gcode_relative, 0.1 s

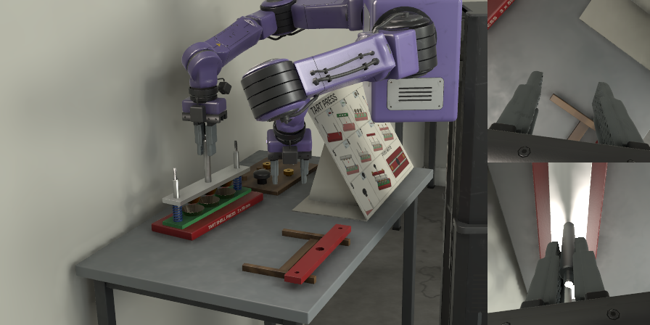R 498 -94 169, 0 0 -100, -95 30 0, 15. L 300 2 133, 3 -42 -91, -100 -7 0, 54. Base. Camera 234 1738 723, 9 -95 -30, -100 -8 -4

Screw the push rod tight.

T1 G91 G1 X-0.9 Y0.0 Z0.0 A0.0 B0.1 C-0.3 S30.4
